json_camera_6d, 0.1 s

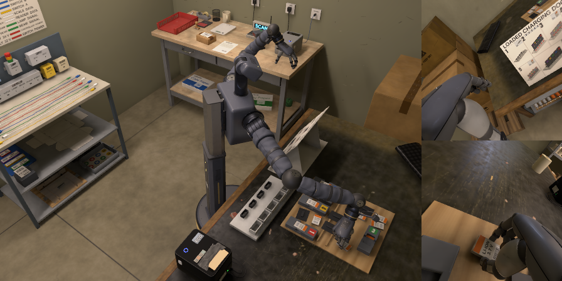R 628 488 1664, 14 81 57, -74 47 -49, 18, tips 15 23 124, 15 69 125, 6 43 67, -10 40 59, -21 39 53. L 458 -470 2187, 4 75 66, -82 -35 45, 96, tips 15 12 123, 21 -106 124, 4 -106 125, -13 -107 122, -28 -104 102. Base. Camera 2362, -4 -75 -66
{"right": {"position": [0.628, 0.488, 1.664], "rotation": [0.663, 0.354, -0.659, -0.736, 0.471, -0.486], "gripper": 0.018, "thumb": [0.015, 0.023, 0.124], "index": [0.015, 0.069, 0.125], "middle": [0.006, 0.043, 0.067], "ring": [-0.010, 0.040, 0.059], "little": [-0.021, 0.039, 0.053]}, "left": {"position": [0.458, -0.470, 2.187], "rotation": [-0.571, 0.560, -0.600, -0.820, -0.354, 0.450], "gripper": 0.096, "thumb": [0.015, 0.012, 0.123], "index": [0.021, -0.106, 0.124], "middle": [0.004, -0.106, 0.125], "ring": [-0.013, -0.107, 0.122], "little": [-0.028, -0.104, 0.102]}, "base": [0.000, 0.000, 0.000]}

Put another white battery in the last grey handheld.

{"right": {"position": [0.629, 0.479, 1.657], "rotation": [0.679, 0.344, -0.649, -0.721, 0.481, -0.499], "gripper": 0.003, "thumb": [0.016, 0.038, 0.120], "index": [0.017, 0.055, 0.121], "middle": [0.006, 0.043, 0.064], "ring": [-0.010, 0.041, 0.058], "little": [-0.021, 0.040, 0.052]}, "left": {"position": [0.458, -0.470, 2.187], "rotation": [-0.571, 0.560, -0.601, -0.820, -0.353, 0.450], "gripper": 0.096, "thumb": [0.015, 0.012, 0.123], "index": [0.021, -0.106, 0.124], "middle": [0.004, -0.106, 0.125], "ring": [-0.013, -0.107, 0.122], "little": [-0.028, -0.104, 0.102]}, "base": [0.000, 0.000, 0.000]}
